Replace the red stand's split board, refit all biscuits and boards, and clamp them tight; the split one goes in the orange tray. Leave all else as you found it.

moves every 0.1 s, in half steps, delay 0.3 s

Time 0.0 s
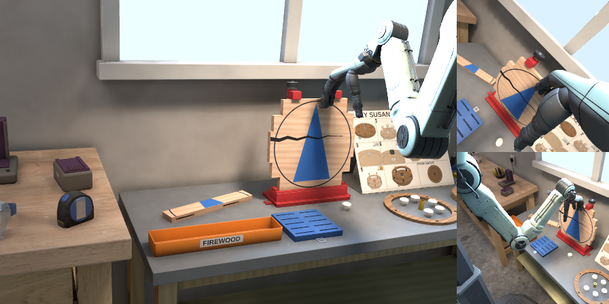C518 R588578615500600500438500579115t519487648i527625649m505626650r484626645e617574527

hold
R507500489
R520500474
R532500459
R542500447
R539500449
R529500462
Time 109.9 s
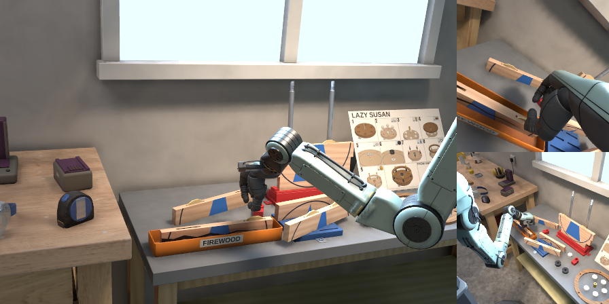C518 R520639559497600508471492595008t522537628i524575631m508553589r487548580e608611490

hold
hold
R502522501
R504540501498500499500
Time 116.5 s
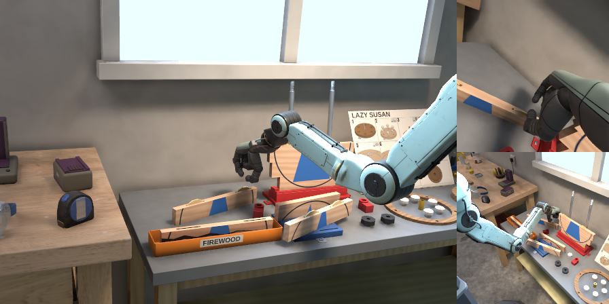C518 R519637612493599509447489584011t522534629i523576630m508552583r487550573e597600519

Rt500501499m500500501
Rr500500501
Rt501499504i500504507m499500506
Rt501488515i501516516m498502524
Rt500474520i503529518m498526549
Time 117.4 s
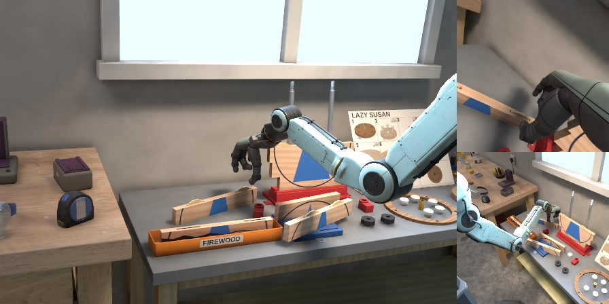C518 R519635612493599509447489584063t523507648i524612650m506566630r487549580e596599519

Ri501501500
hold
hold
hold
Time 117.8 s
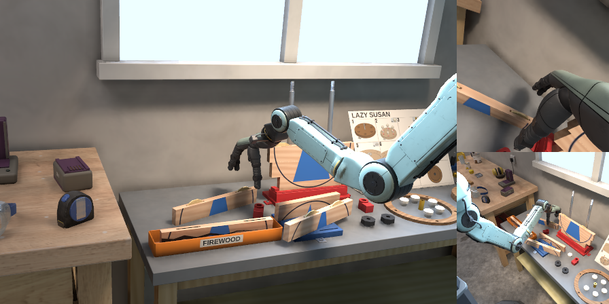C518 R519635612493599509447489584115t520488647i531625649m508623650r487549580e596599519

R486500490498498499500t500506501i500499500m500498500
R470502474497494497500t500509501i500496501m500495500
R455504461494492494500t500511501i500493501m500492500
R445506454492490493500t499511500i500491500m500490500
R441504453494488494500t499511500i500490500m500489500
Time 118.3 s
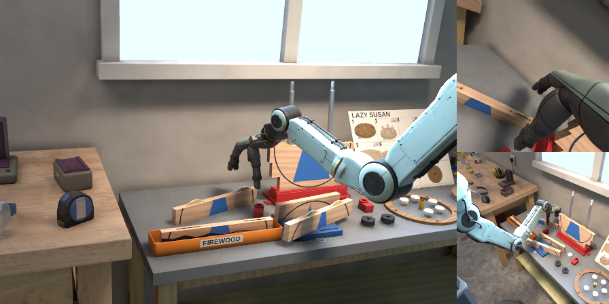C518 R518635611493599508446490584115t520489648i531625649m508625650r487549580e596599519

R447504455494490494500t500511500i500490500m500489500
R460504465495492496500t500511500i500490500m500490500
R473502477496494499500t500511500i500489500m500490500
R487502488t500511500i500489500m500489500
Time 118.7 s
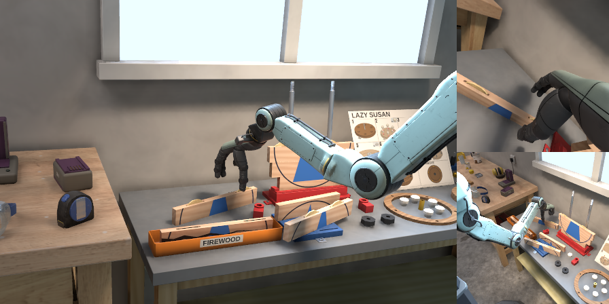C518 R506636601498600503440496580091t519504649i531614650m508613650r487549580e590596519

Rt500510500i500490500m500489500
R500498500500500500500t500509500i500490500m500489500
Rt500508500i500490500m500489500
Rt500507500i500489500m500490500
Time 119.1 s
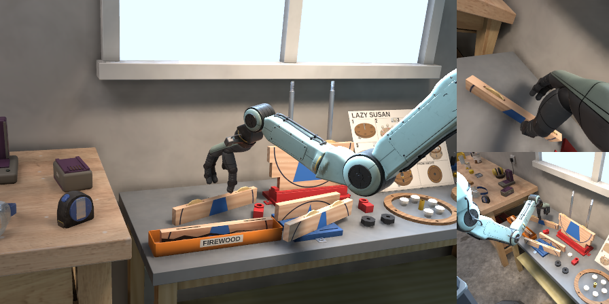C518 R500637596500600500436500577063t519517649i531600650m508600650r487549580e586595518

Rt500500499i500498500m500499500
Rt500505499i500497499m500498499r500500497
Rt500501500i500497500m500498500r500499500
Rt500499500i500498500m500499500r500500501
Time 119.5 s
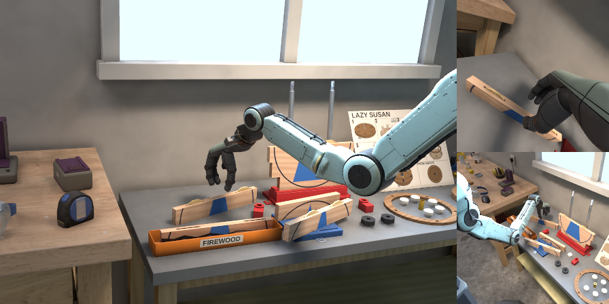C518 R500637595500600500436500577042t519527649i531588650m508587650r487549580e586595518

Rt500502500i500497500m500498500r500500499
R497514497t500500501i500499500r500500501
R488536490t500502500i500498500m500499500r500500501
R487548488t500499500i501500500
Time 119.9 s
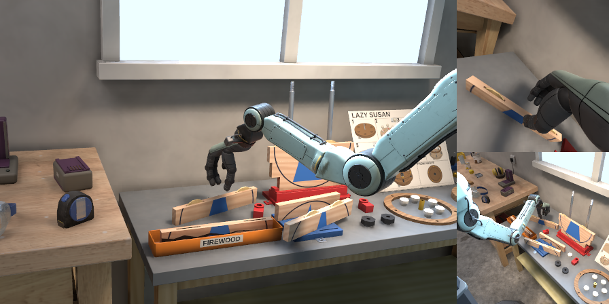C518 R500637596500600500436500577034t519530648i531583650m508584649r487548579e586595518

R492548493i500501500
R499542498i500501500
R500534500
R500522500
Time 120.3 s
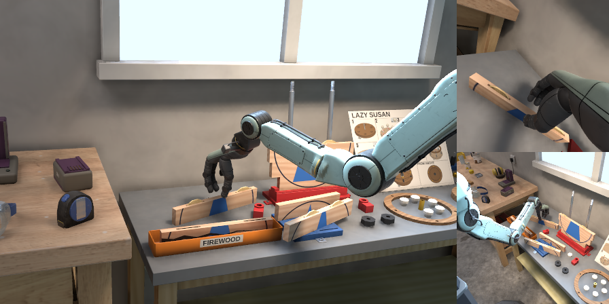C518 R499642594500600500436500577032t519531648i531582650m508583649r487548580e585595517

R500510500
hold
hold
hold
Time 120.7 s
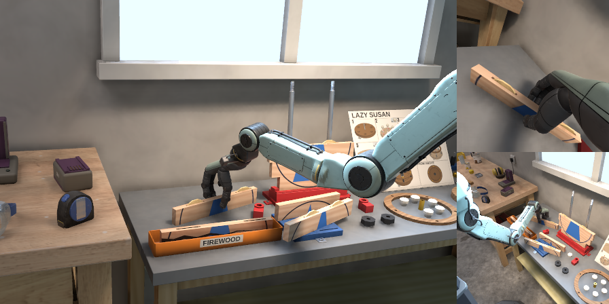C518 R498651594500600500436500577034t519530648i531582650m508583649r487548580e586595517

Rt500503500i500496500m500498500
Rt500504500i500495500m500496500
Ri500495500
Rt500503500i500495500m500496500
Rt500503500i500495500m500496500
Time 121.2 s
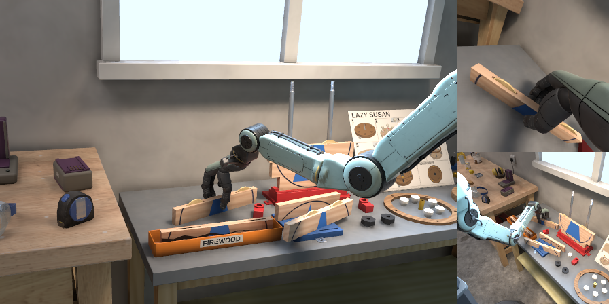C518 R498651594500600500436500577033t519530648i531582650m508582649r487548580e586595517

Rt500503500i500495500m500496500
Rt500503500i500495500m500496500
Rt500503501i500499500m500496501
Rt500501500m500496500
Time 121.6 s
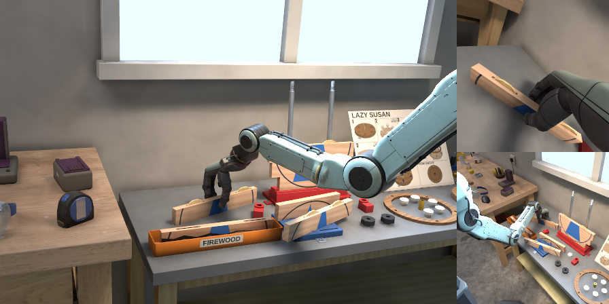C518 R498651594500600500436500577022t520534648i531575650m508577649r487548580e586595517

Rt500499500m500495500
Rt500506498i499495499m500498499
Rt501518495i498491497m500494497r500500497
Rt503528491i498487496m499490495r500500496
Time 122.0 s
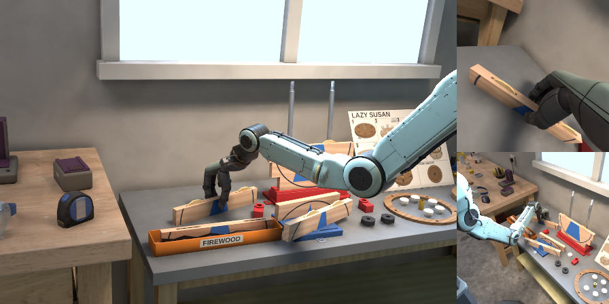C518 R498651594500600500436500577017t520536649i531573650m508572650r487548580e586595517

Rt503529490i498487495m499488494
Ri498486495r500500496
hold
Rr500500497
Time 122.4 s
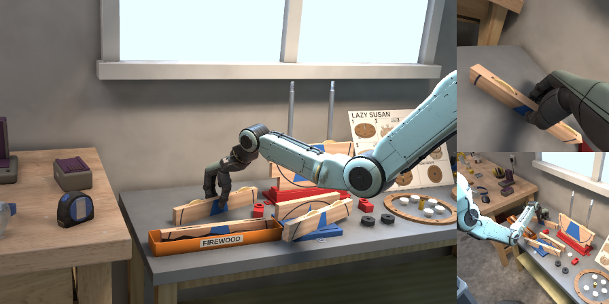C518 R498651594500600500436500577013t520539648i531571650m508571650r487548577e586595517

Rr500501497
hold
R500496500r500501497
R500486500e500486500
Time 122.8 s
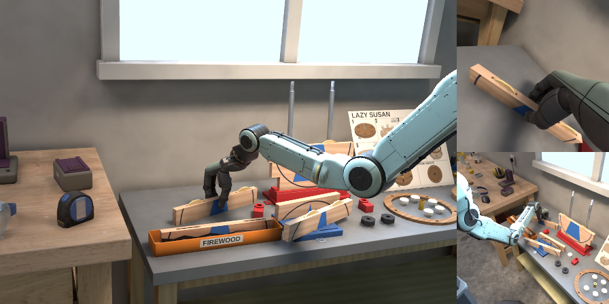C518 R498651594500600500436500577013t519539648i531571650m508571650r487549573e586595517

R500472500r500501497e500472500
R500458500e499462502
R500448500e499460502
R500448500r500501499e499460502
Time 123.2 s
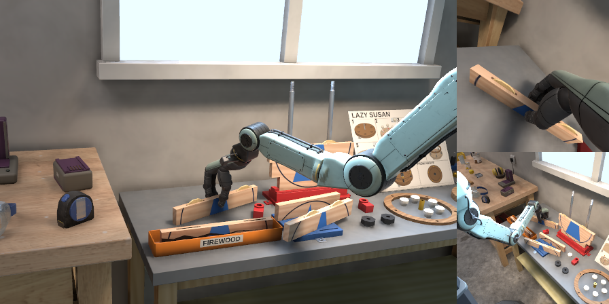C518 R498649594500600500436500577013t519539648i531571650m508571650r487550569e586594517

R500456500e500460500
R500458500e500460500
R500460500e500460500
R502462501e500460500
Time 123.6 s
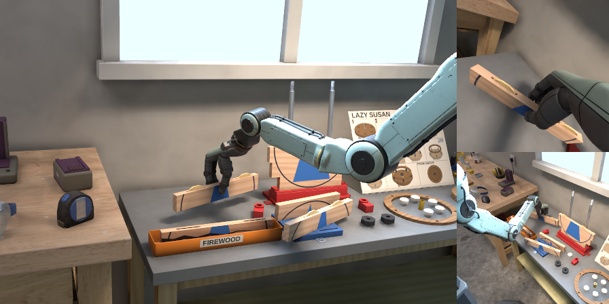C518 R498639594500600500436500577013t519539648i531571650m508571650r486551567e586586517

R502460499e500460500
R500456500e500458500
R500458500e499458502
R500458500e499458502
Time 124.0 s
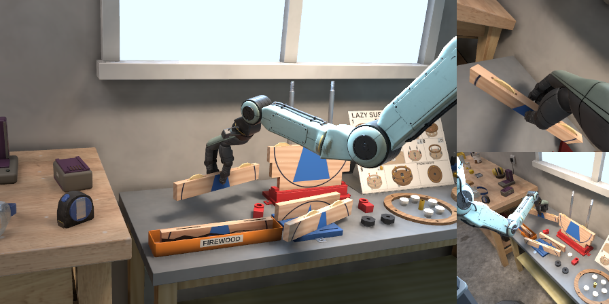C518 R498630594500600500436500577013t519539648i531571650m508571650r486551567e586577517

R501460498e500458500
R500466500e500458500
R500480500e500470500
hold
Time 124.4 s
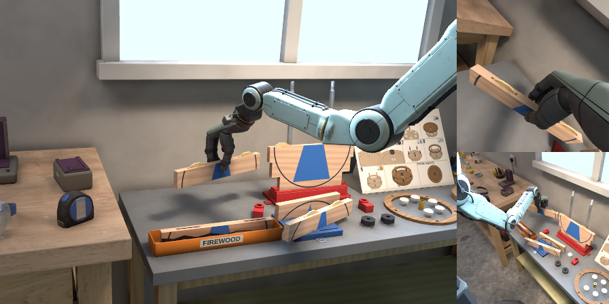C518 R498621594500600500436500577013t519539648i531571650m508571650r486551567e586568517

hold
hold
hold
R511476491
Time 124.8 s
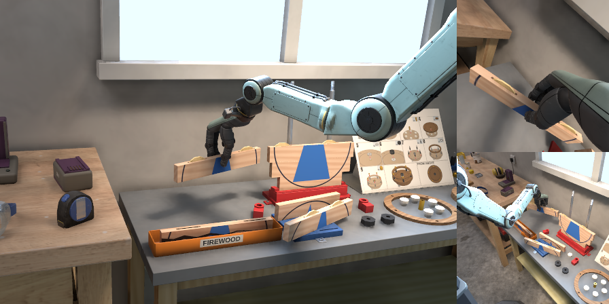C518 R498618594500600500436500577013t519539648i531571650m508571650r486551567e586561517

R523452480
R534432471498502499500
R543418463
R549412463498504499500
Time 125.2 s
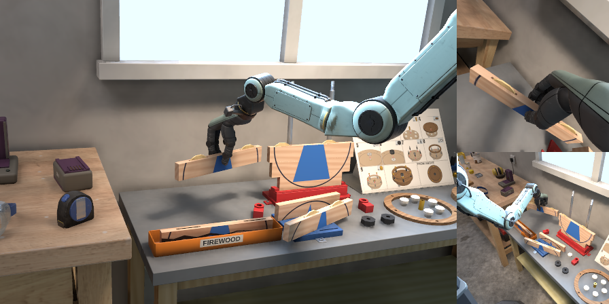C518 R499614593500600500436500577013t519539648i531571650m508571650r486551567e587562516

R555414469499506498500
R567418481497506497500
R577428494495506496500
R589446517495510496500
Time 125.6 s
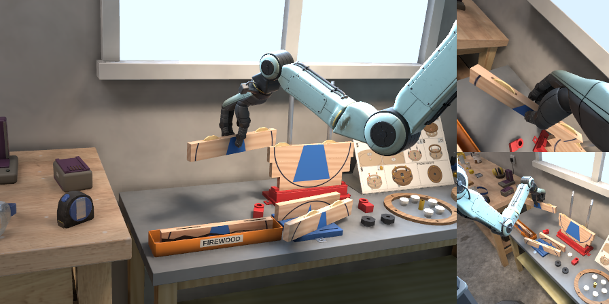C518 R509597585500600500438500579013t519539648i531571650m508571650r486551567e593567511

R594466535495512496500
R594486549495512496500
R591502559495510496500
R585514565497510497500
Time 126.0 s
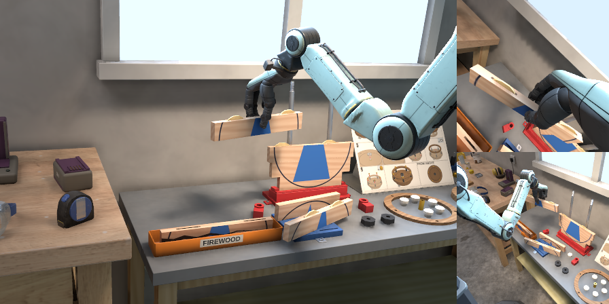C518 R527583586501600498444502583013t519539648i531571650m508571650r486551567e598569511

R582520569497512497500
R580522568497512497500
R582524569497512497500
R580522568499512498500
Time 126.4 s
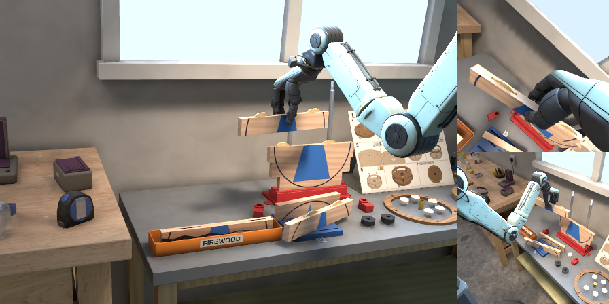C518 R546585599502600494451506587013t519539648i531571650m508571650r486551567e604570516

R577522569499512498500
R571524570499510498500
R560524571499508498500
R533522564501506498500
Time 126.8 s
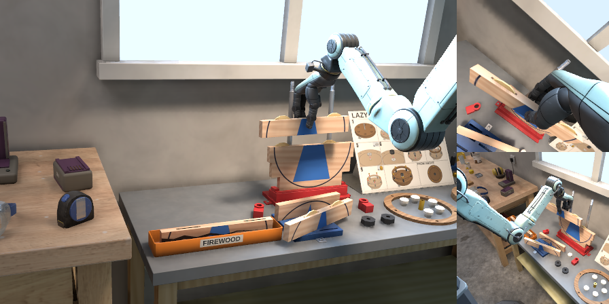C518 R562590612503600491458509590013t519539648i531571650m508571650r486551567e610568522

R504520556
R490516541
R487510528
R492504512
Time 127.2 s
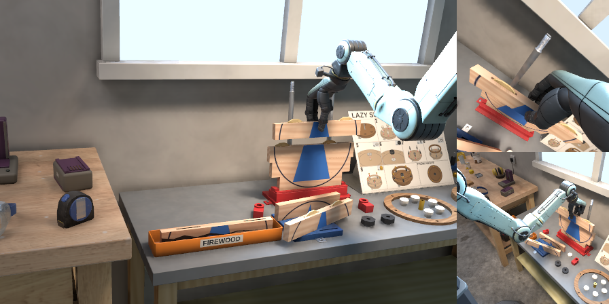C518 R575595627504599489464511593013t519539648i531571650m508571650r486551567e613564531

hold
R498498499500500500500
Ri497485494
hold
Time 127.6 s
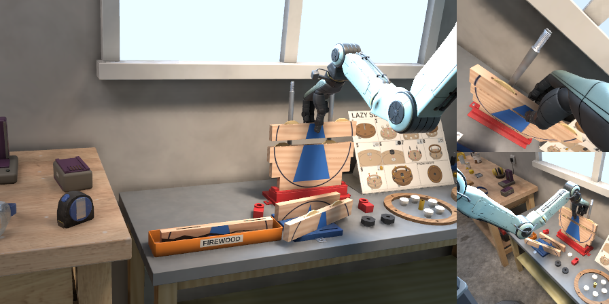C518 R573599634504599490464511593013t519539648i531571650m508571650r486551567e612561535

hold
R498502499
R498506501502502501500
R498508501
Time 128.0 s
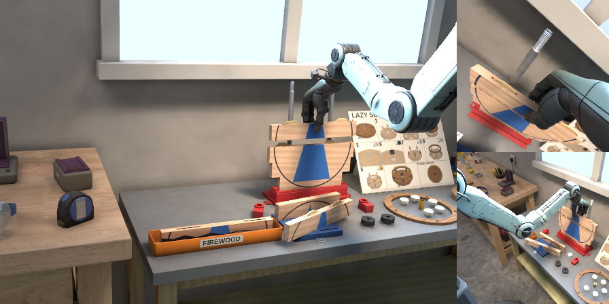C518 R573599634504599489464511593013t519539648i530571650m508571649r486551567e612561535

R498510501
R499510502
R499508502
R500508500
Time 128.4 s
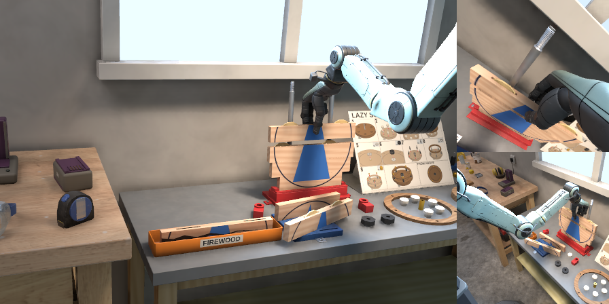C518 R572600635504599490465510593013t519539648i530571650m508571649r486551567e612561535

R500510500
R500510500499502502500
R500510500
hold
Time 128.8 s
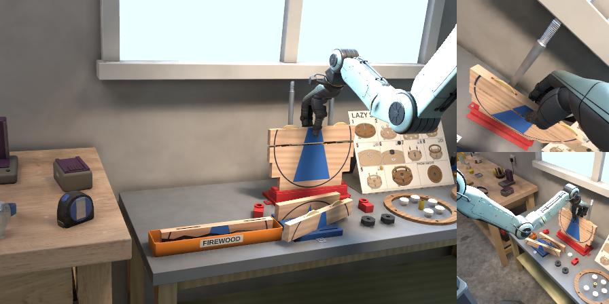C518 R572602635504599490465510593013t519539649i530570650m508571649r486551567e612561534

hold
R500500500
hold
hold
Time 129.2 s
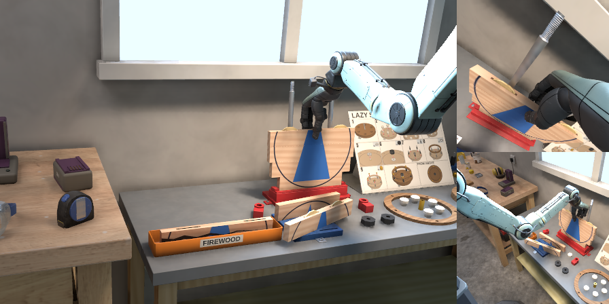C518 R572604635503599490466510593013t519539649i530570650m508571649r486551567e612562534

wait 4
Rt502514496i499493498m500494498
R500500500500498500500t500499500i500499500m500499500
Ri500501500m500501500
R500498500
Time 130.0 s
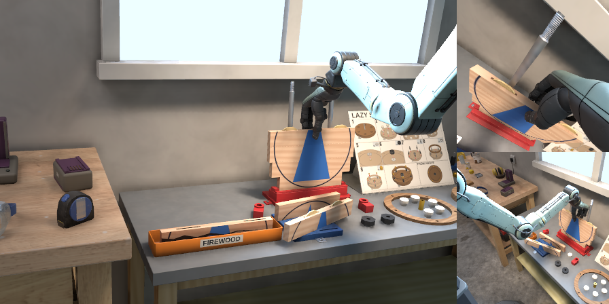C518 R572604635503599490466510593013t519538649i530570650m508571649r486551567e612562534

R499484502t500500499i500501500m500501500
R497468503i500501500m500501500
R497454503t500496500i500505500m500505500r500500501
R496448499t500492500i500509500m500509500r500498506
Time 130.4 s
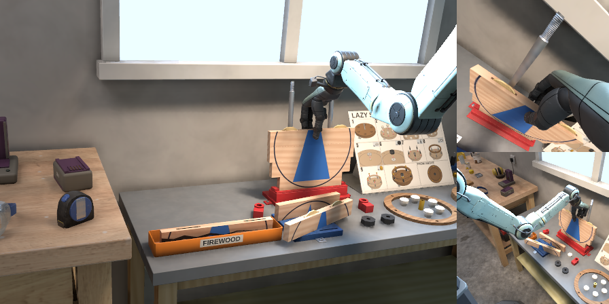C518 R572604635503599490465510593017t519536649i530572650m508572650r486551567e612562534

R492448477502492501500t500494500r500497508
R486456450504484501500t500498500r500497508
R487482421506478502500i500502500r500499506
R488512402506474502500r500500504
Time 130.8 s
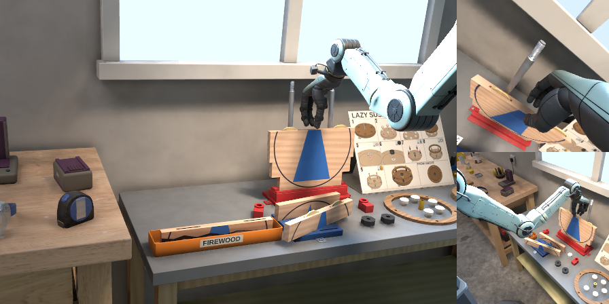C518 R572595635503599490465510593026t519532648i530577650m508578650r487551569e611560536

R494540402503478503500
R502558411501484502500
R510570417499488502500r500500501
R511574422499490502500
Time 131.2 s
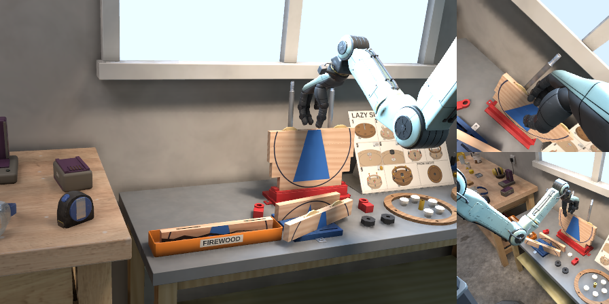C518 R569591617502600496449504586033t519530648i530582650m508582650r487548579e613567525

R511574422502490501500
R511572422502490501500
R511572422502490501500
R513574424502492501500
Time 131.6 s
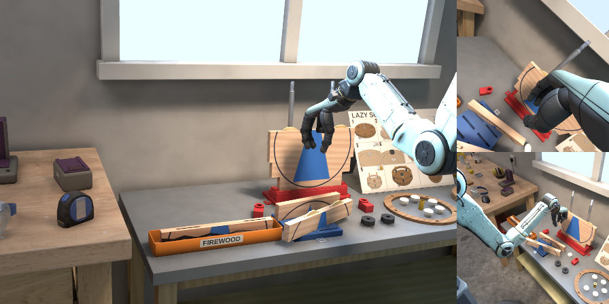C518 R571607599501600498441503581033t519530648i530582650m508582650r487548580e620576506

R512570426501492502500
R512564433501492502500
R509550449500494500500
R505534464500496500500
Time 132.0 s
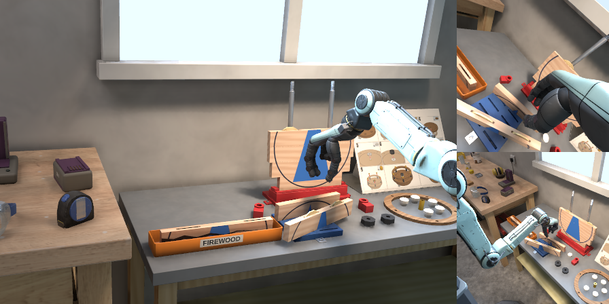C518 R573621584501600500436501577033t519530648i530582650m508582650r487548580e627580486

R501516484
hold
hold
hold
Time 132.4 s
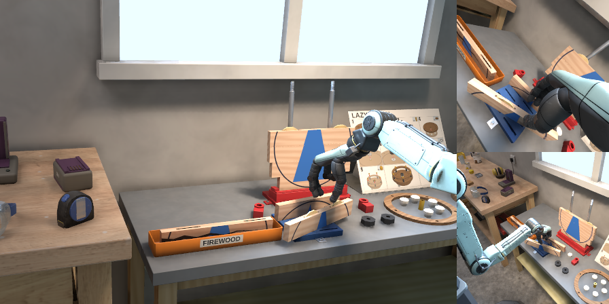C518 R575632572500600501433500574033t519530648i530582650m508582650r487548580e632581474

hold
R492522491
R484546485
R487552488
R495544496
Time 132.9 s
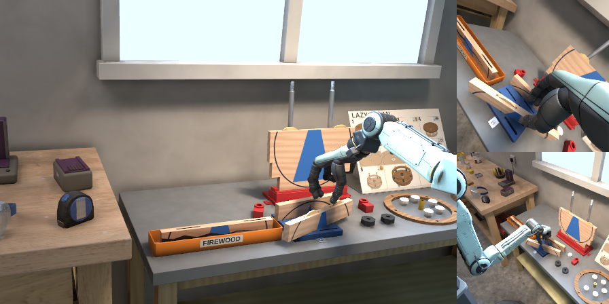C518 R575632572500600500433500574033t519530648i530582650m508582650r487548580e632581474

R500538500
R500530500
R500516500
hold
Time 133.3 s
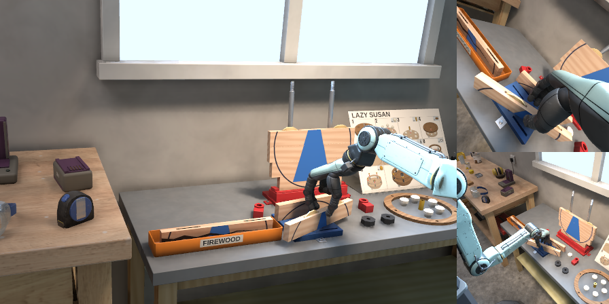C518 R572641570500600500433500574033t519530648i530582650m508582650r487548580e633581473

hold
Rt500501500i500498500m500498500
Rt500504500i500495500m500495500
Rt500504500i500495500
Rt500504500i500494500m500495500
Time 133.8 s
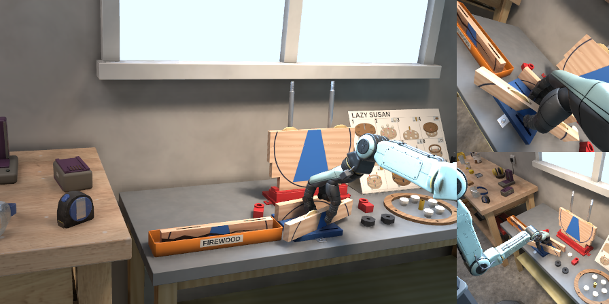C518 R572647570500600500433500574033t519530648i530582650m508582650r487548580e633581473

Rt500504500i500494500m500495500
Ri500494500m500495500
Rt500504500i500494500m500495500
Rt500504500i500500499m500499500
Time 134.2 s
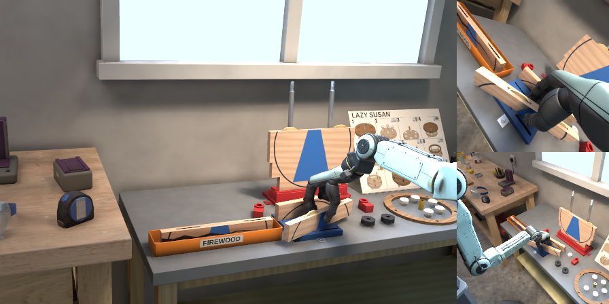C518 R572647570500600500433500574025t519534648i530577650m508577650r487548580e633581473

Rt501505499i500497499m500498499
Rt502515495i499492497m500493496r500500497
Rt503524491i498486495m500488494r500500496
R500500500t503526491i498486495m499487494
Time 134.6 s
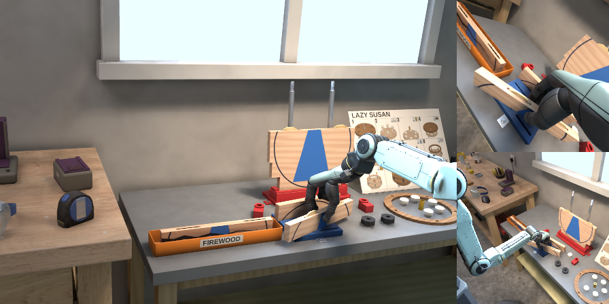C518 R572647570500600500433500574016t519537649i531572650m508573650r487548580e633581473

Rt503526491i497485495r500500496
R500492500
R500480500r500500497
R500458506r500501497
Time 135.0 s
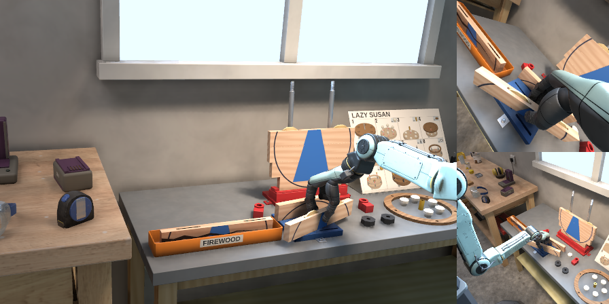C518 R572647570500600500433500574013t520539648i531571650m508571649r487548576e633581473

R502440515498502499500
R502428536498506499500r500501497
R502426555496510499500
R503428566496512499500r500501498
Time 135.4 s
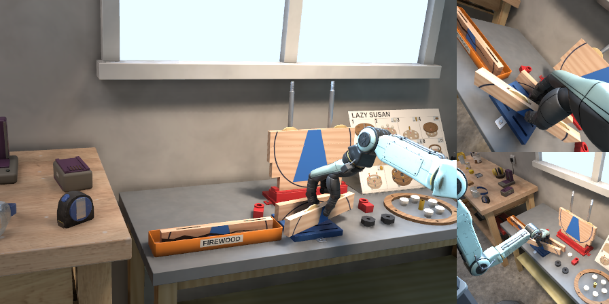C518 R572640570500600500433500574013t519539648i530571650m507571649r487549571e633581473

R503428572497514497500
R505428573497514497500r500502498
R505428573497514497500
R503430572497514497500
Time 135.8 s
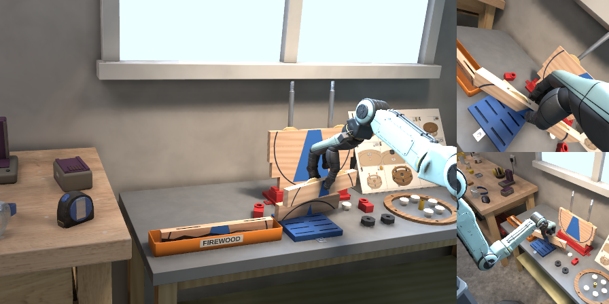C518 R573626581500600498438502578013t519539648i530571650m507571649r486550569e629581482

R503428574497514497500
R505428573497514497500
R505428573497514497500
R503428572499512498500
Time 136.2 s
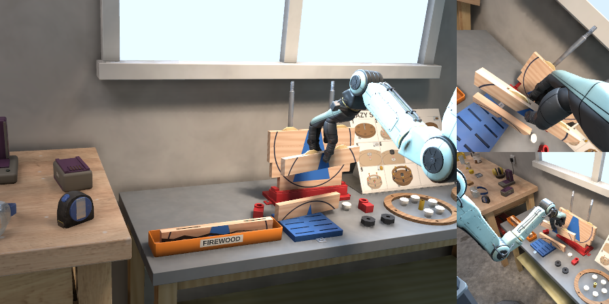C518 R574611597502600495447505585013t519539648i530571650m507571649r486552567e622578500

R503430572499512498500
R501436573496514499500
R498446575498512499500
R492472567501508498500
